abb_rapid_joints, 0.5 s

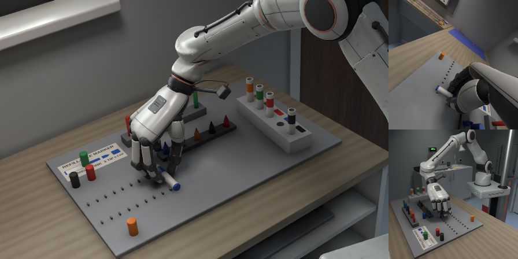R joints -24 39 85 -116 -70 93, 562 376 34, -2 1 -100, -27 96 2, 13, tips 21 50 177, 34 84 178, 9 84 178, -14 57 92, -30 56 83. Torso joints 510. Base. Camera -476 557 858, 80 -20 -56, -30 -95 -9
MoveAbsJ [-23.9,39.0,85.0,-115.5,-70.3,93.2], vmax, fine, tool0;
g_MoveTo 13.2;
Set_thumb [21.5,49.8,177.1];
Set_index [33.6,84.2,178.2];
Set_middle [9.3,84.4,178.3];
Set_ring [-13.8,57.1,92.3];
Set_little [-30.1,55.6,83.0];
Set_torso [509.5];
Set_base [0.0,0.0,0.0];

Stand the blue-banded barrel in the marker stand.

MoveAbsJ [-22.9,32.2,89.3,-115.8,-68.9,90.6], vmax, fine, tool0;
g_MoveTo 0.0;
Set_thumb [21.5,54.6,175.7];
Set_index [33.1,81.2,177.5];
Set_middle [9.0,81.5,177.5];
Set_ring [-14.7,58.1,85.2];
Set_little [-29.8,57.5,77.2];
Set_base [-0.1,-0.1,0.0];
